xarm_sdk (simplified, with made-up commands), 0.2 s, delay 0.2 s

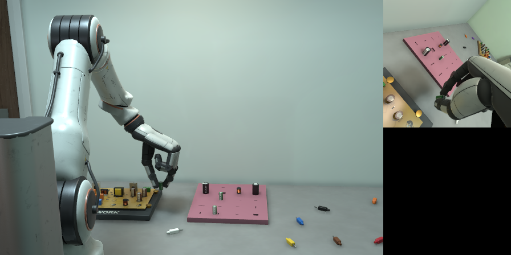R 661 -61 108, -12 0 -99, 28 -96 -3, 0, tips 32 50 177, 30 79 176, 8 57 91, -14 53 83, -30 54 77. Base. Camera -658 -344 593, 96 14 -23, 13 -99 -3
arm.set_servo_cartesian([660.9, -61.3, 107.6, -178.0, 6.6, 16.5])
arm.set_gripper_position(0)
arm.move_thumb(31.6, 49.7, 177.1)
arm.move_index(29.9, 79.0, 176.2)
arm.move_middle(7.6, 57.5, 91.0)
arm.move_ring(-13.7, 53.5, 83.4)
arm.move_little(-30.2, 53.5, 77.3)
base.move(0.0, 0.0, 0.0)

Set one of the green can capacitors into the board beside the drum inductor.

arm.set_servo_cartesian([661.3, -4.3, 99.6, -176.3, 12.5, -11.0])
arm.move_thumb(32.2, 56.2, 175.5)
arm.move_index(29.1, 74.3, 174.9)
arm.move_ring(-14.2, 53.6, 83.5)
arm.move_little(-29.2, 53.2, 77.6)
base.move(0.1, 0.1, 0.0)
